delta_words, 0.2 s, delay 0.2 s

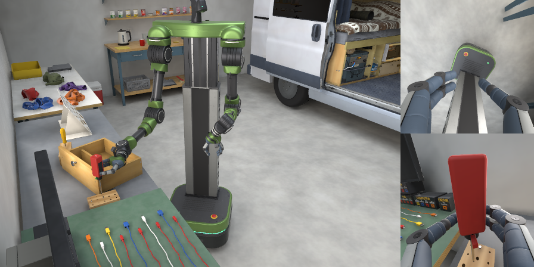R -507 850 1346, -59 5 -81, -81 0 59, 34, tips 0 -22 142, 12 30 148, -12 30 148. L 71 938 1688, 1 98 20, -99 3 -10, 40, tips 0 29 146, 12 -28 147, -12 -28 147. Base. Camera 1045, 0 43 90, 100 1 0

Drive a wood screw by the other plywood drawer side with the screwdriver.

R down 9 tipaway 0 close 15t500539475i500461484m500461483 L right 0 open 1t500500500i500500500m500500500 B500500500
